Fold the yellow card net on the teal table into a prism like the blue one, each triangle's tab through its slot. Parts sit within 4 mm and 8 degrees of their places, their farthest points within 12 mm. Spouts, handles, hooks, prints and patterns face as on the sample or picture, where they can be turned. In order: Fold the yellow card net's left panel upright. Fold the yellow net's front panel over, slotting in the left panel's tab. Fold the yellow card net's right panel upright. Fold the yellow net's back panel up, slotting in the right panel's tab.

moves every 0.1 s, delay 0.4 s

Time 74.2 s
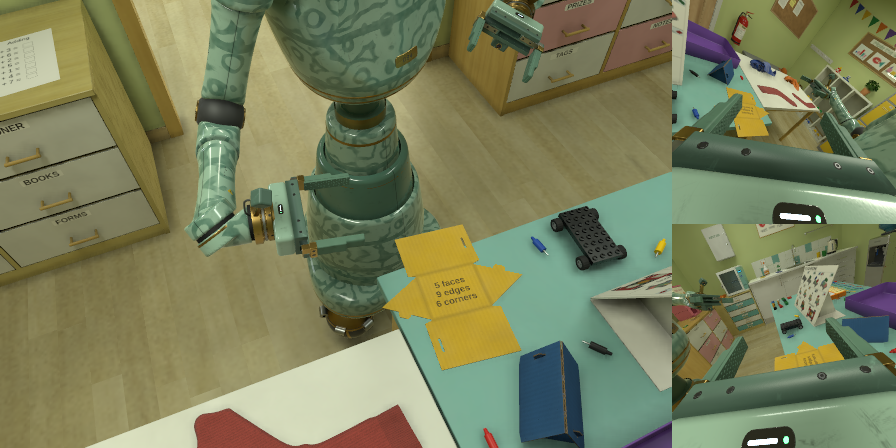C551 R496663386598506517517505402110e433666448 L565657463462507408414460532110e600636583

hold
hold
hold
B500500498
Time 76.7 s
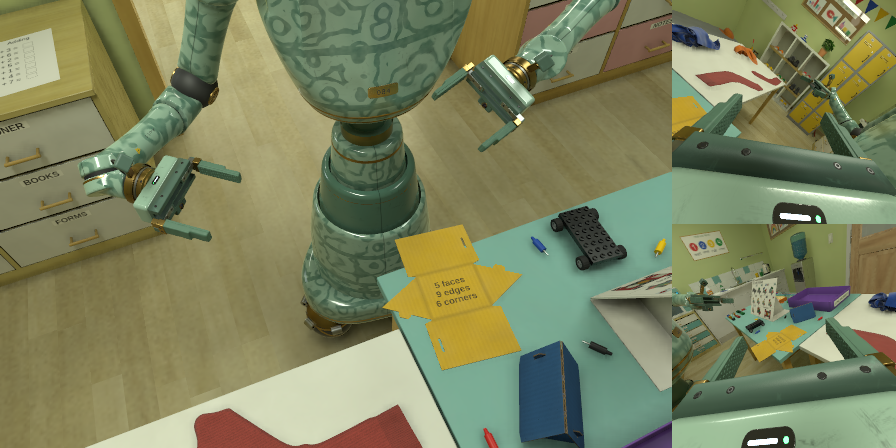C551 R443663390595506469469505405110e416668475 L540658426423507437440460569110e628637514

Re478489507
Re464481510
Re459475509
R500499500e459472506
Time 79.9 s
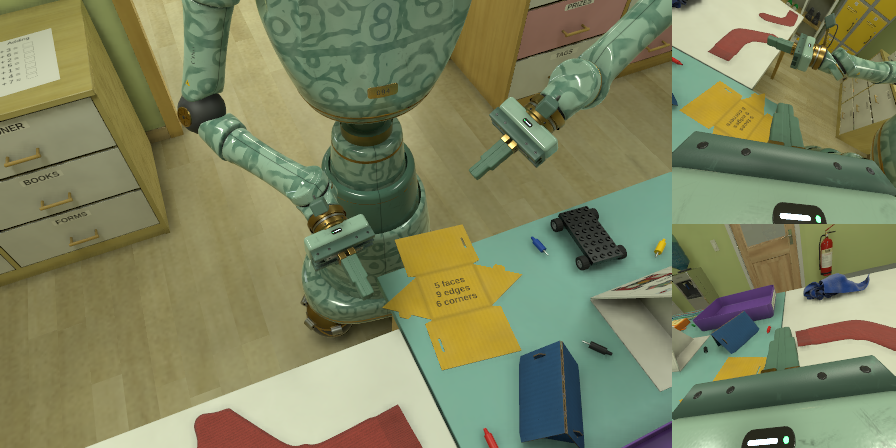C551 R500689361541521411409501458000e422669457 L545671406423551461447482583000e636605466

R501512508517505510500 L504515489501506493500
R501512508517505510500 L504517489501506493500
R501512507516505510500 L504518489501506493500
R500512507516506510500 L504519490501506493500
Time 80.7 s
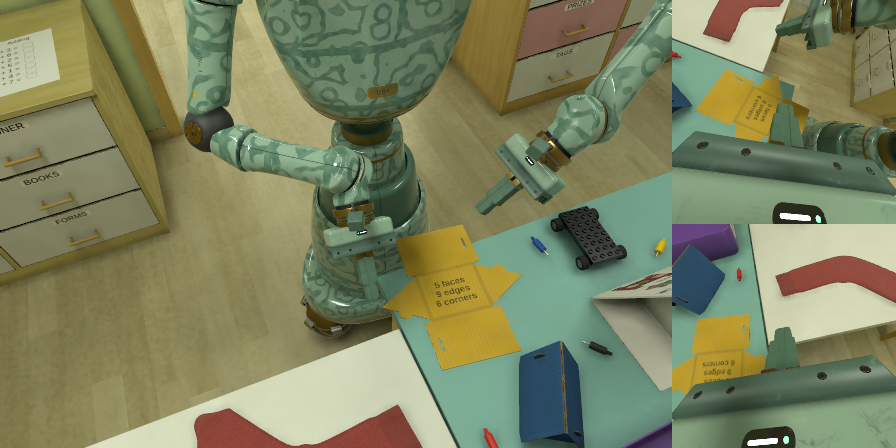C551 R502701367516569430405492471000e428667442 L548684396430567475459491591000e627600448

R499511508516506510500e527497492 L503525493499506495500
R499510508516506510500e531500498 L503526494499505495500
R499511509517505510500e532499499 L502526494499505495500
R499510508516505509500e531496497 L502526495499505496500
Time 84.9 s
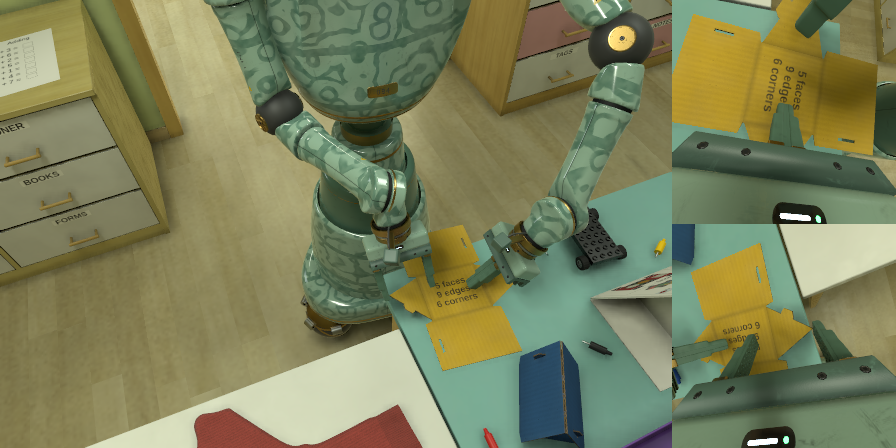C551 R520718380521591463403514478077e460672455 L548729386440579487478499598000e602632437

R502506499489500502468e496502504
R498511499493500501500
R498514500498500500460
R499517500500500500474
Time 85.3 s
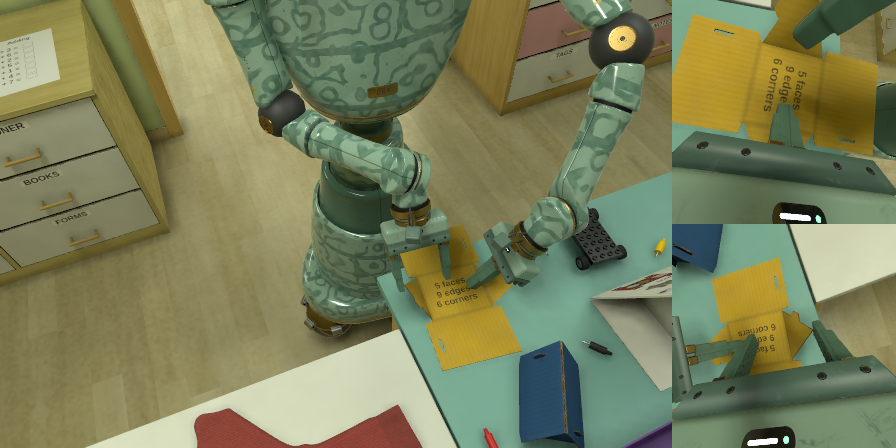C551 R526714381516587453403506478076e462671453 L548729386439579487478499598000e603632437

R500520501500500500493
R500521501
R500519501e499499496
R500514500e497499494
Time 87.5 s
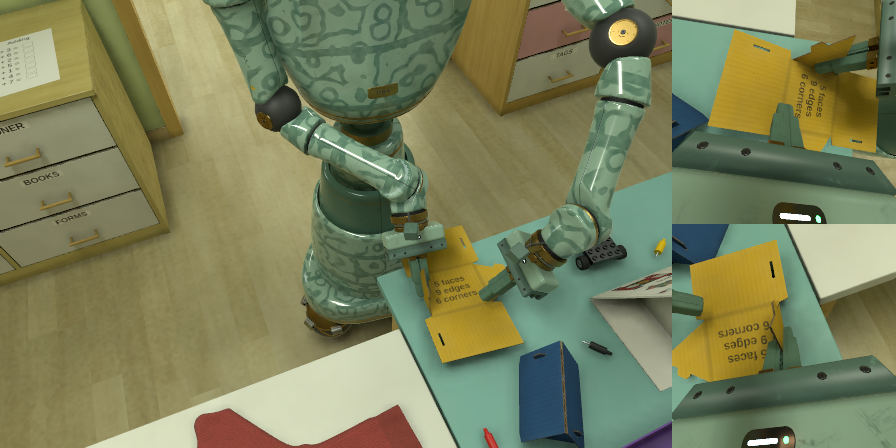C551 R526726382516570430402501479001e458673460 L551717372440579487479499598000e599626432

R499494506481500496500 L496471491
R499494506482500496500 L494483490
R499494506483500495500 L492497490
R499496505487499496500 L492511499
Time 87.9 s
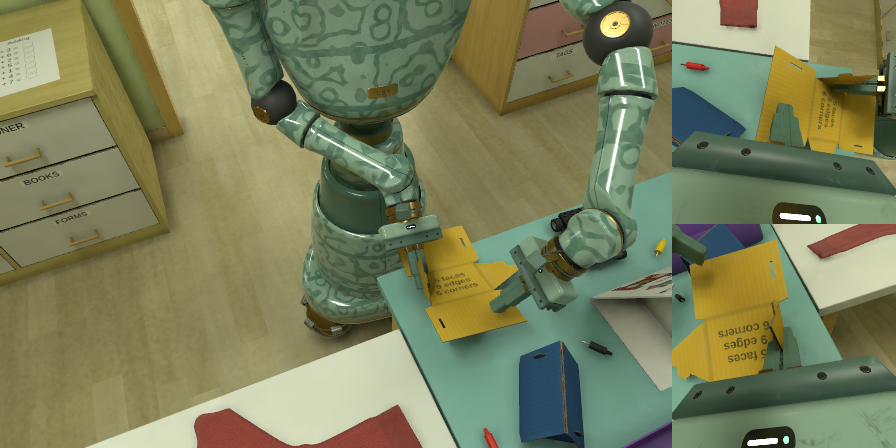C551 R526722383519548414402501479001e456674466 L551704361440579487478499597000e594619427

R499498502493499498500 L495518508
R500502498504500502500 L498514509
R501505495513501504500 L499508506
R501506494517500505500e500500507 L499505502
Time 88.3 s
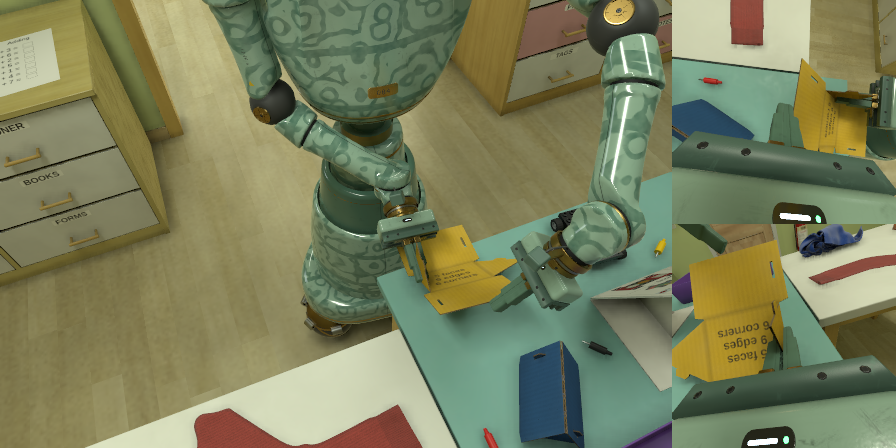C551 R526720386521523405402501479001e455674465 L549697357440579487478499598000e592616425

R501505494518500505500e501499501 L499507502
R501506494518501504500e503499497 L499508503
R501506494518501504500e504499492 L499508505
R501506495517501504500e505499488 L498508509
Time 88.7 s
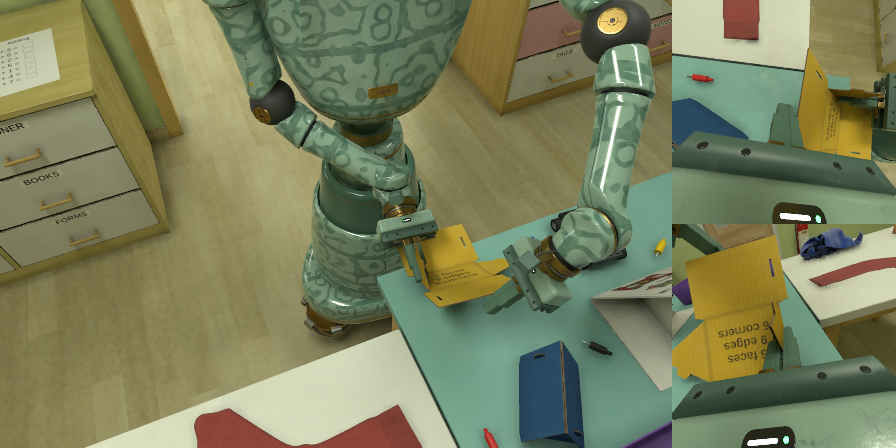C551 R526720385521527406402501479001e455674466 L548702359440579487478499597000e592619426

R501507496518500505500 L496508513
R501508496518500505500 L492510517
R501509497518500505500 L489512518
R500508499517501504500 L490513518
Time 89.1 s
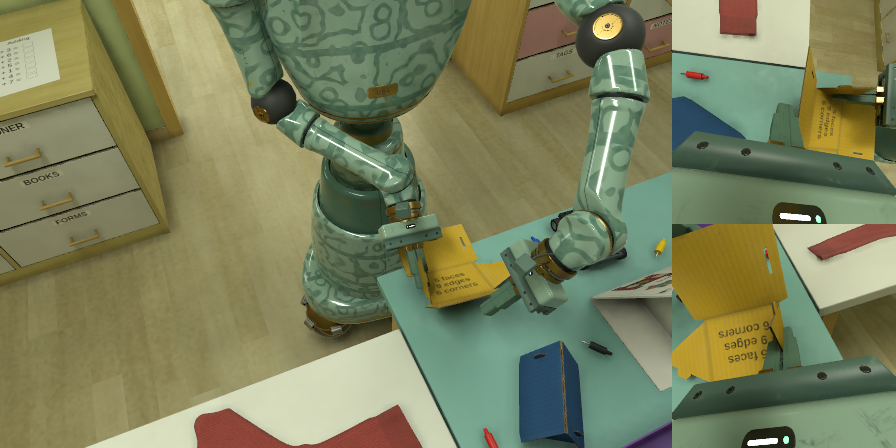C551 R526723383519552417402501478001e456674465 L547705360440579487478499598000e592621426

R500506500513501503500 L492511517
R500504500507500502500 L494508515
R500502500503500501500 L495505514
L496504512
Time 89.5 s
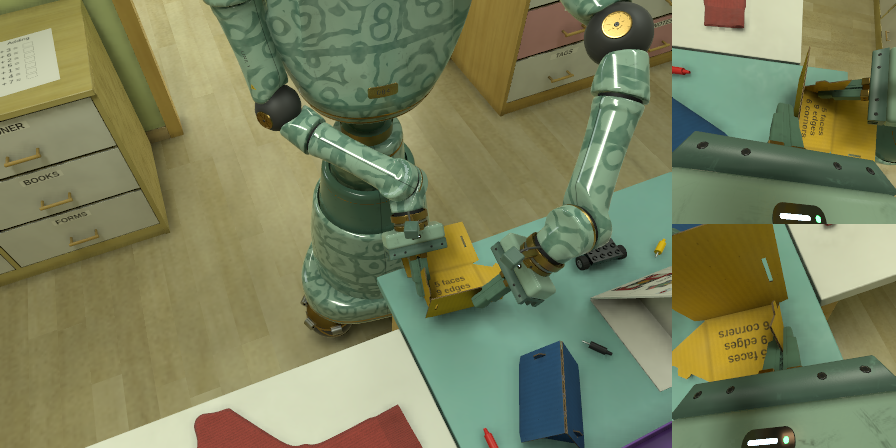C551 R527726381516573433402501478001e459672459 L545710367440579487478499597000e595621428

L497503511
L498504509
L498504507
L499502505
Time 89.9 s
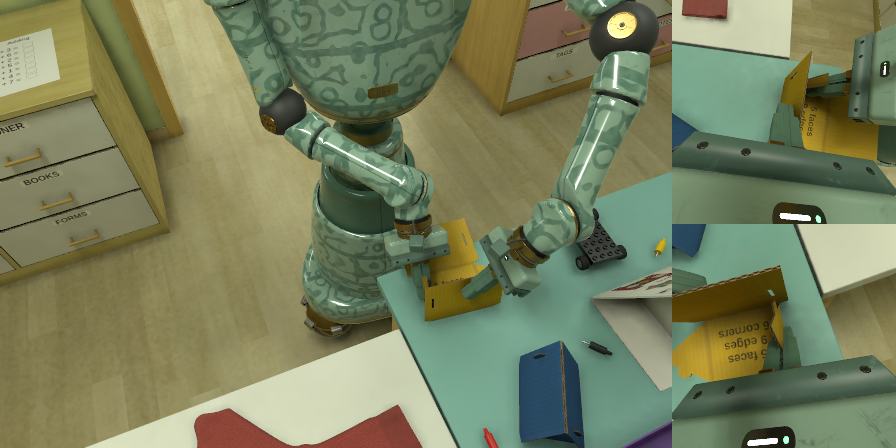C551 R527728381513582444402501478001e462671455 L542714373440579487478499597000e598622429

hold
hold
R499499500501500498500 L517496493501500497500
R499497499501500496500 L536492487501500495500e503488497
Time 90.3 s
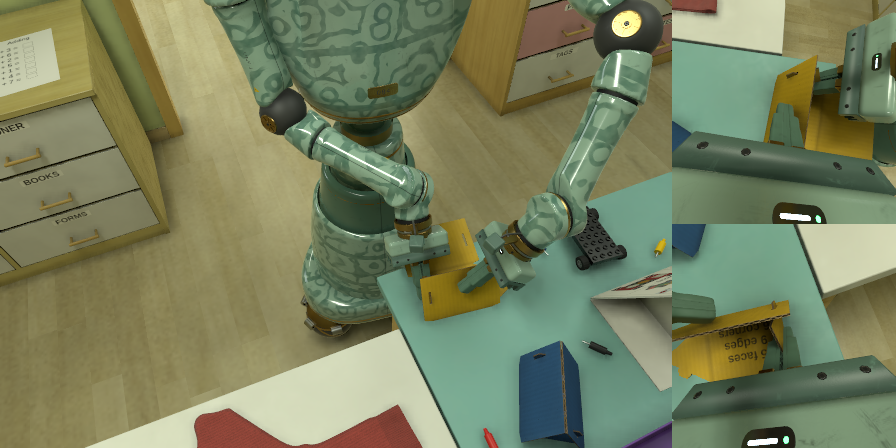C551 R527728381513581444402501478001e462671455 L541715377440579487478499597000e600622430

R499491499501500494500 L547490492501500496500
R499485500502501492500 L549491503
R499482500503501490500 L549494513
R500482500503500489500 L545498520
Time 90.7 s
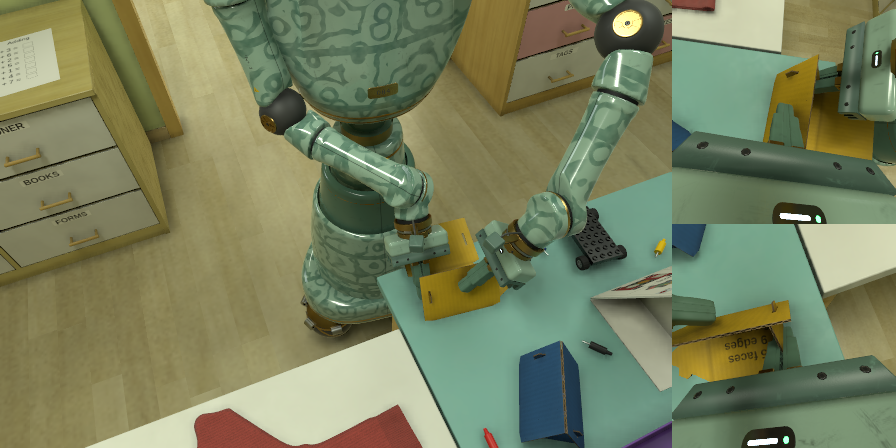C551 R527728382515582444402502478001e461672455 L544715377441580487478499597000e600622430

R499487500502500492500 L534506525
R499493500501500496500 L521512527
R500497500500500498500 L508513526
L500509523
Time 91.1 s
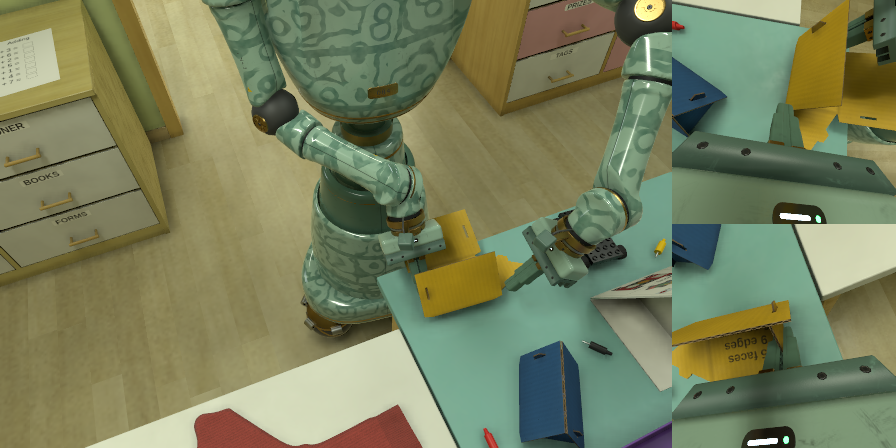C551 R526723381524581446403514479001e457672457 L564712376444582487478500597000e608617434

R500500500500500501500 L495500516498501500500
R500502500499500503500 L493493509495501500500
R500505501498500506500 L492492501489501501500
R501508501498500508500 L490495497484502502500
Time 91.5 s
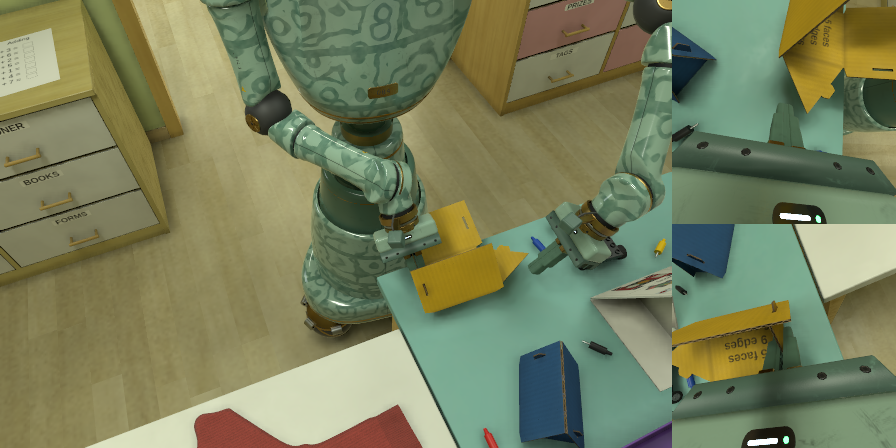C551 R526719381530579447405522479001e454673457 L575716386444582487478500597000e617618442

R501509500498500508500 L490499496482502502500
R501509500498500507500e508498495 L490502495482501502515
R500510500498501507500 L489504494482501502500
R500510501498501507500 L489506494483502502500
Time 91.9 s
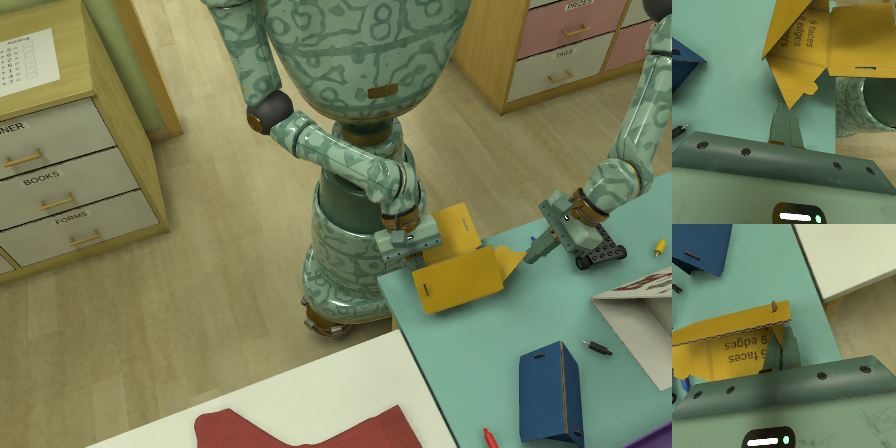C551 R526720381527580446404518478001e455673457 L573714390443580481479508597000e622617446

R501509501499500506500 L489508492483502502500
R501508501499500505500 L490510490485501501500
R500505500499500504500 L491508490491500501500
R500503501 L490504491
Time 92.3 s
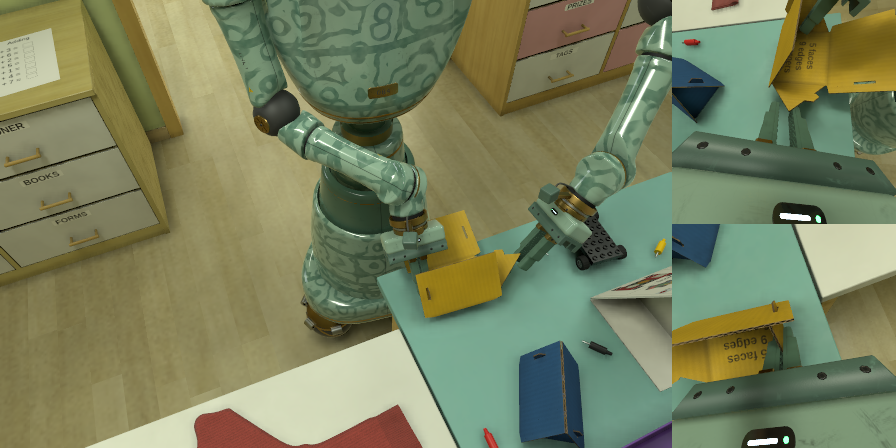C551 R526724381518581444403506478001e459672455 L568715388440571463480532593015e625626455

L489500494
L488500496
L489500497
L490500498
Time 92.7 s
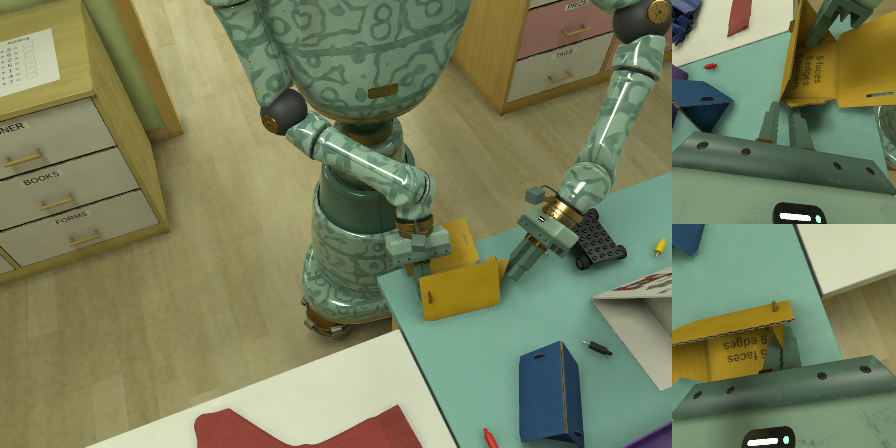C551 R527728381511582443402498478001e462671454 L564719385437560451481549585015e621639462

L493499499
hold
hold
hold
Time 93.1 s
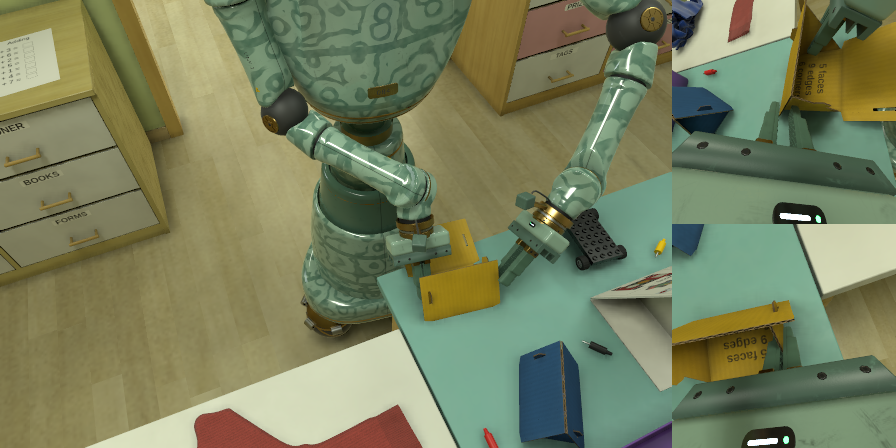C551 R527728381511581443402498478001e462671455 L560719383437560451481550585015e619640460

L500500500
L501500499499500499500
hold
L500500500500500500500
L500500501500500500485
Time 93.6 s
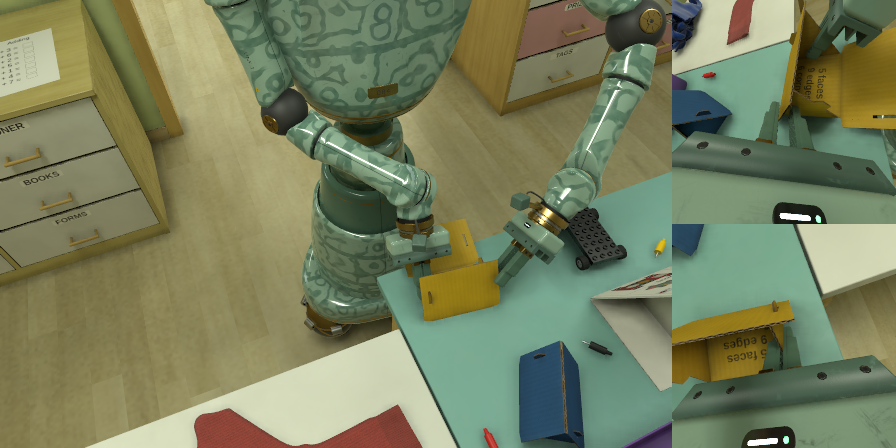C551 R527728381511581443402498478001e462671455 L558719382437560451481550585015e618640459

hold
hold
hold
hold
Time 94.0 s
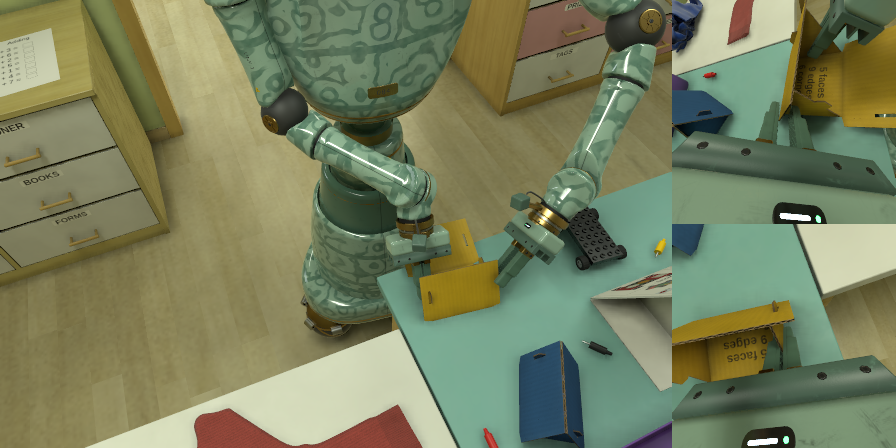C551 R527728381511581443402498478001e462671455 L558719382438560450481550584015e618640459

hold
R500501500500500501519
hold
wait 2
R498496507502500500500
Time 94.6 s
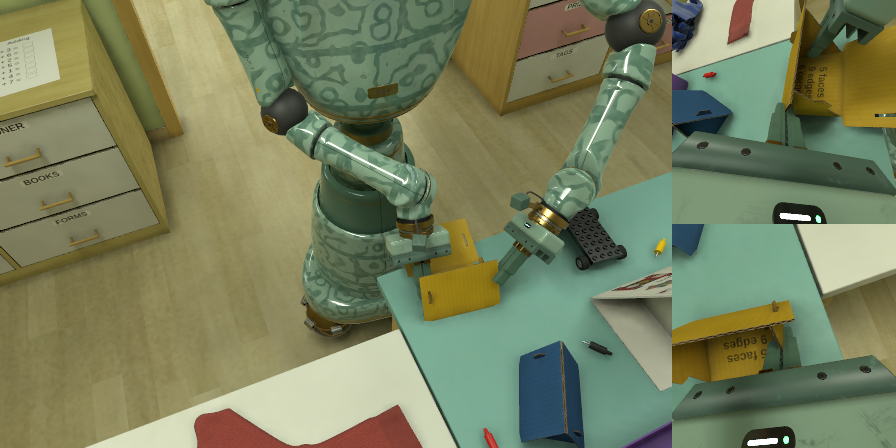C551 R527728381511581443402498478001e462671455 L558719382438560450481550584001e618640459

R494489519505500499500
R492485531507500498500
R492485539508499497500e481506518
R495488545509497495480e478505521
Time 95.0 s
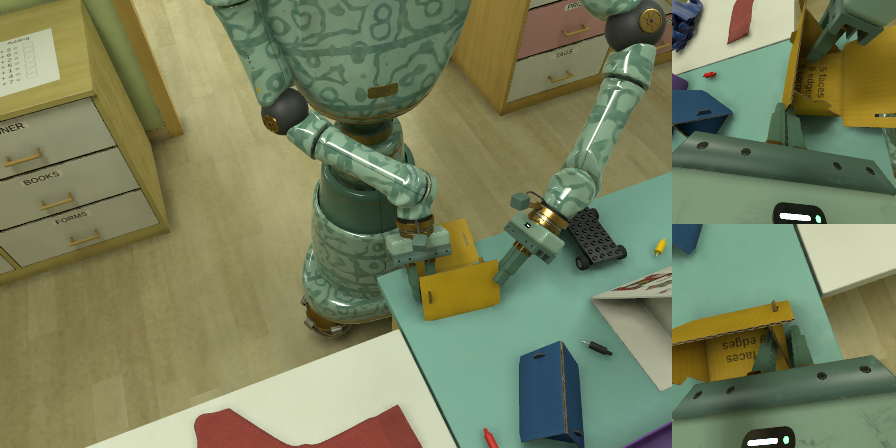C551 R527728382511582443402498478020e462671455 L558719382438560450481550584001e618640459

R500491551510494491500e476504526
R505493554509493488500e475503530
R507495555507492487500e476501532
R508502546504494490500e483499528
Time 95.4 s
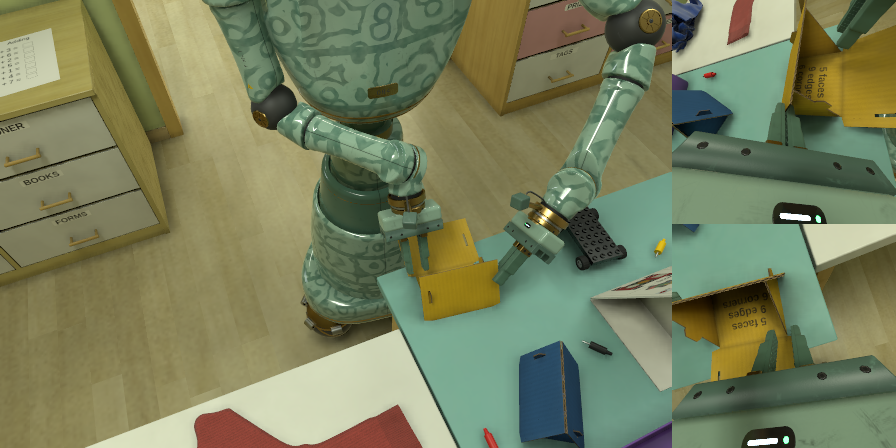C551 R524722396515587452403504477020e456673461 L558719382437560450481550584001e618640459

R508513533502497495500
R510519517
R512517500
R511503488499500499500
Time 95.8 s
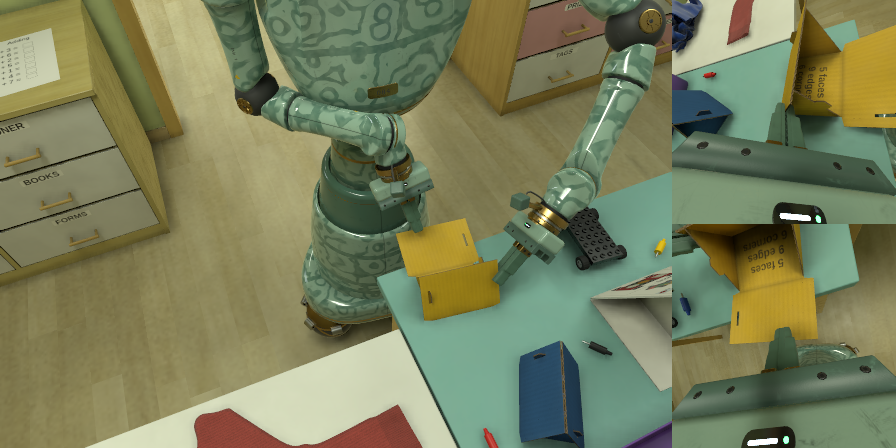C551 R527720419534587464408523468000e447675474 L558719382437560450481550584001e618640459

R508484482496499496500
R506472479495499496500
R506469475495499496500
R513474474496499497500
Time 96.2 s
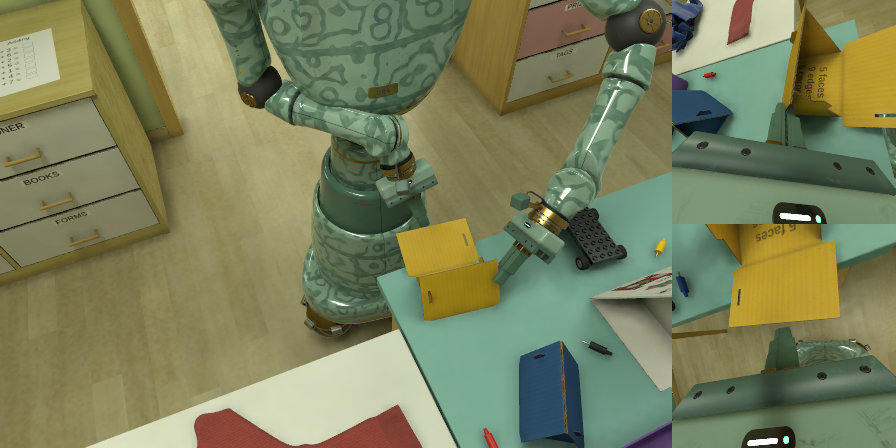C551 R532726423537586466409526467000e448674479 L558719382437560450481550584001e618640459

R523480477497499497500
R526486476497499497500 L500499500
R520489472496499498500
R513492471497500498500
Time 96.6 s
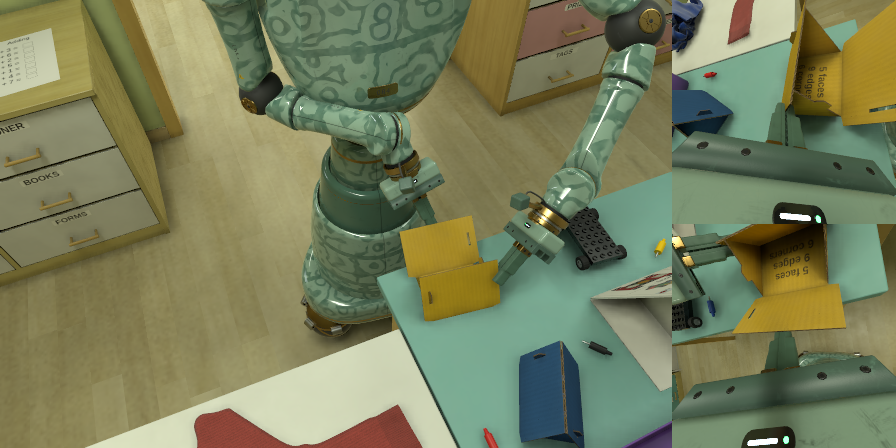C551 R534715414542582460411528464000e449674474 L558719382438560450481550584001e618640459

R509496475
R507499481
R504501486
R503502489e501498487
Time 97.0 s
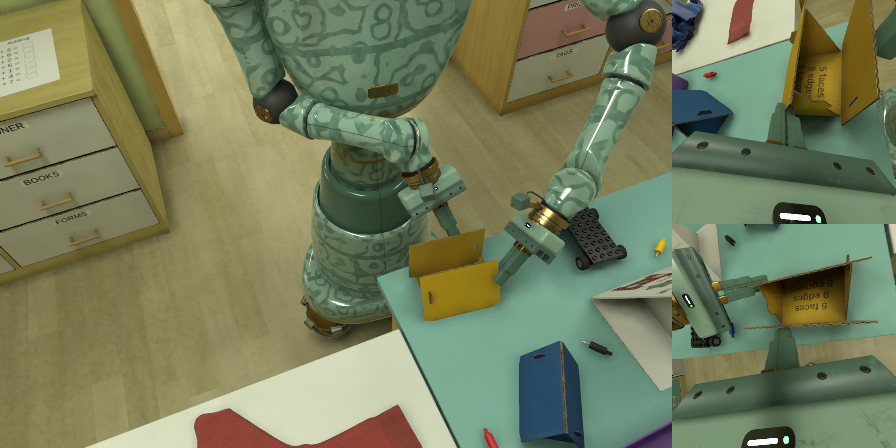C551 R543710402545578457412529461000e457674466 L558719382438560450481550584001e618640459

R502502489e499497485
R502503490e500497488
R501503492
R501502494
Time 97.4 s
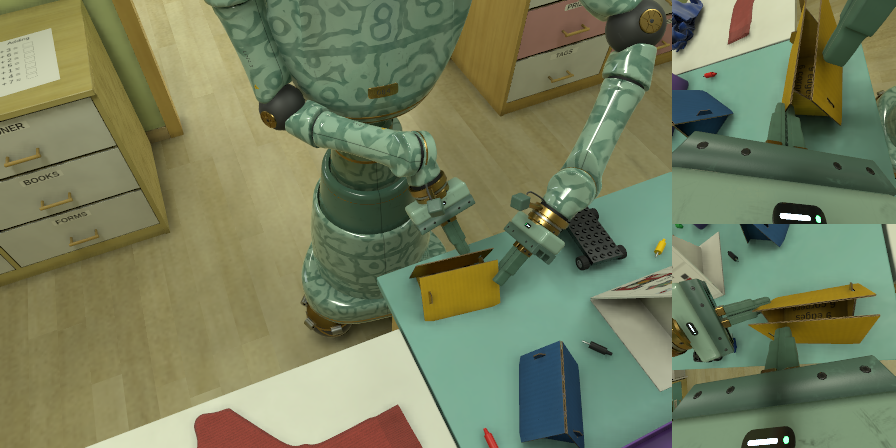C551 R546710395545578457413530462000e461672460 L558719382438560450481550584001e618640459

hold
hold
hold
R498499503 L499499501500501501512
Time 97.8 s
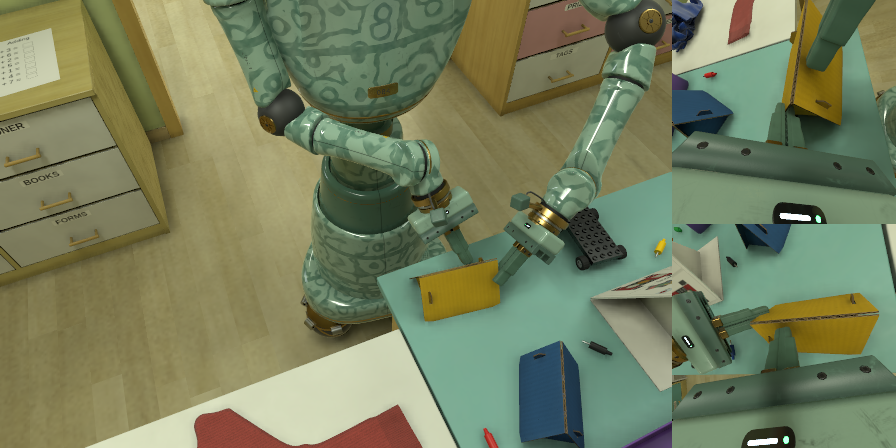C551 R547711390546578457413530461000e461671455 L558719382438560450481550584001e618640459

R497497506
R496495508
R493492507500500500540 L501500501
R486489504 L506499502
R479485501500500500540 L512498504
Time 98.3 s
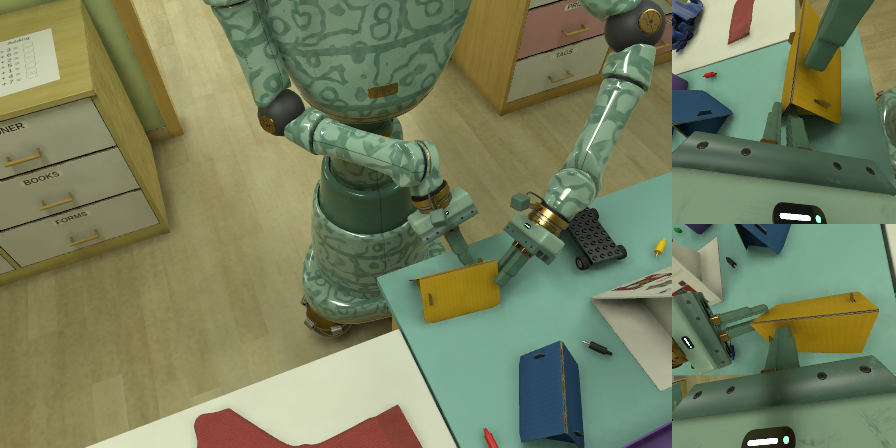C551 R546711390546578457413530461000e461671454 L558719382437560450481550584009e618640459

R472482494500500500524 L518492505
R467479486 L522484507
R465479479 L526472513e525472514
R466482476e478498487 L525464519500500500540e528465518
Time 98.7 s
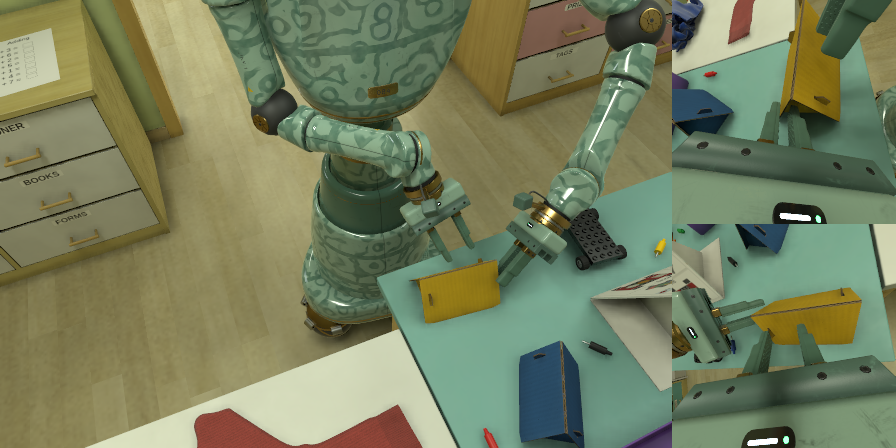C551 R543708393546578457413530461036e457672456 L559719382437560450481550584013e618640460

R470486480e491500501 L521464519500500500540
R477490487e503503512 L513470515500500500540
R487495493e506502510 L506482508500500500515
Re503501504
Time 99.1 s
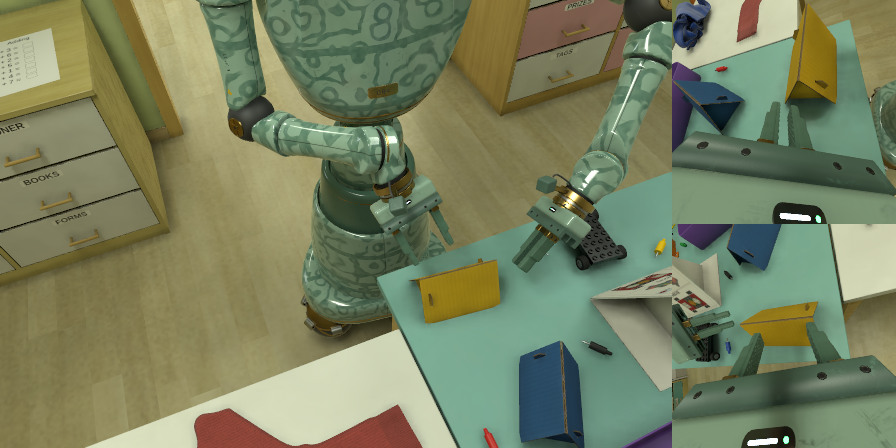C551 R528699387546578457413530461060e446673453 L570710386437560450481550584013e626634464

L500500500
hold
hold
hold
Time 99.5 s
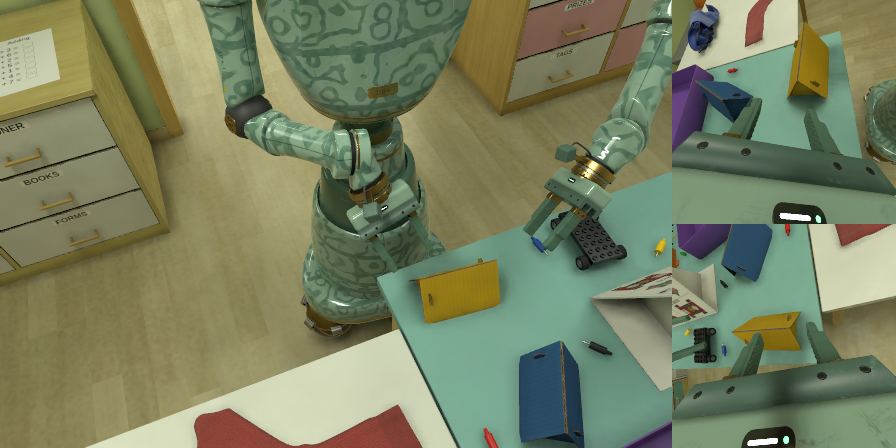C551 R519695382546578457413530461060e444673455 L575700392438560450481550584060e634622470

hold
hold
hold
hold
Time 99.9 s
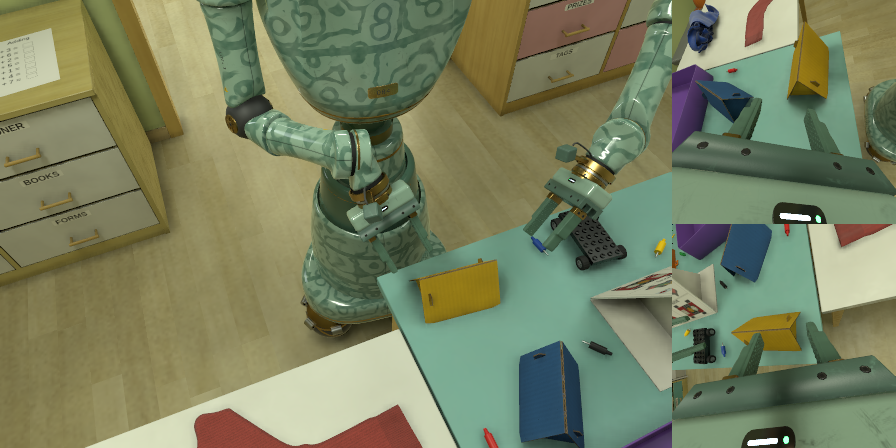C551 R519695382546578457413530461060e445673456 L575700391438560450481550584060e634622470

hold
hold
hold
hold
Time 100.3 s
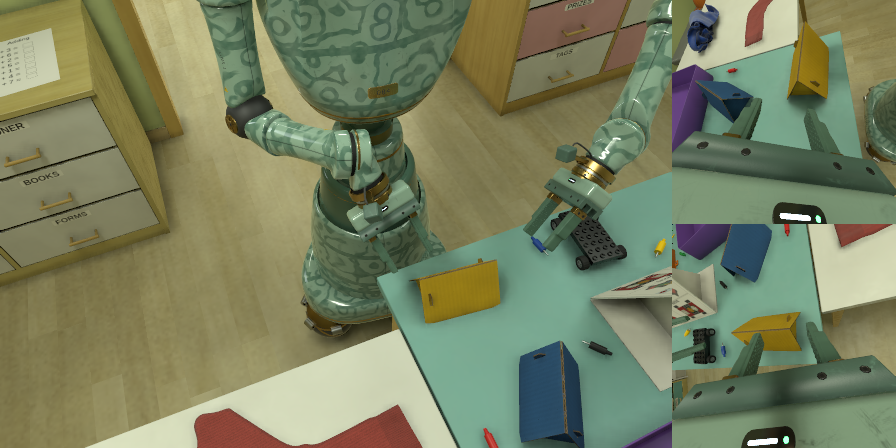C551 R519695382546578457413530461060e445673456 L575700391438560450481550584060e634622470

hold
hold
hold
hold
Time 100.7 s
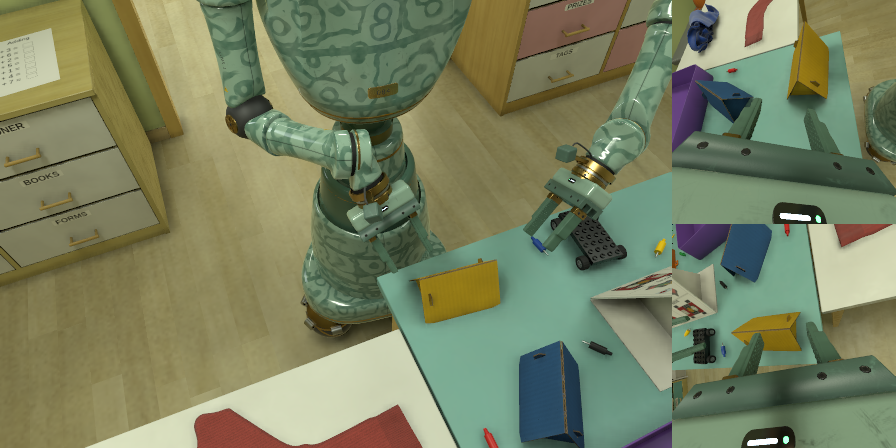C551 R519695382546578457413530461060e445673456 L575700391438560450481550584060e634622470

done
